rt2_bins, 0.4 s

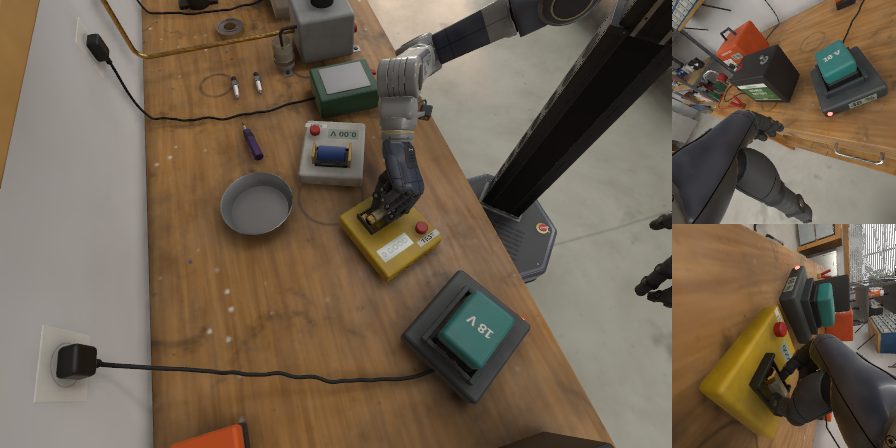R 550 -334 56, 53 -24 -82, 41 91 0, 9, tips 15 29 123, 16 63 125, 7 44 63, -10 43 56, -22 42 51. L 496 56 172, 0 0 -100, -100 0 0, 96, tips 15 12 123, 21 -106 124, 4 -106 125, -13 -107 122, -28 -104 102. Camera 873 -252 627, -39 -23 -89, -49 87 -1

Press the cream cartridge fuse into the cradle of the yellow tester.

0 128 128 152 128 128 128 225 128 129 129 127 129 128 128 126 134 128 126 133 128 126 132 128 128 128 128 128 128 0 128 128 128 128 128 128 128 128 128 128 128 128 128 128 128
